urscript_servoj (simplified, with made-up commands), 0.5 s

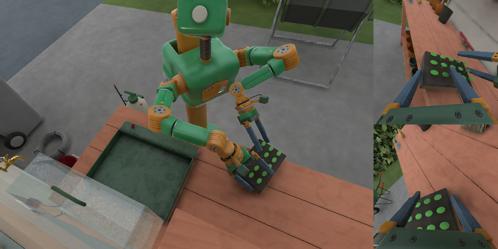R joints -63 146 66 82 -72 41 52, 543 -69 84, 57 43 -70, 4 -86 -50, 80. L joints 122 13 -109 126 -125 87 155, 438 27 80, 86 1 -52, 32 -80 51, 73. Torso joints 613. Camera 641 -323 775, -52 17 -84, 45 89 -10
right: servoj([-1.0932, 2.5489, 1.1577, 1.4253, -1.2638, 0.7091, 0.9112])
right: rq_move(0)
left: servoj([2.1332, 0.2337, -1.8985, 2.1997, -2.1901, 1.5226, 2.7060])
left: rq_move(24)
set_torso([0.613])

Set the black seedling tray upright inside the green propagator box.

right: servoj([-1.1568, 2.5392, 1.4263, 1.3548, -1.3285, 0.9222, 0.9094])
left: servoj([2.2214, 0.2861, -1.8133, 2.1584, -2.0970, 1.4846, 2.5939])
left: rq_move(32)
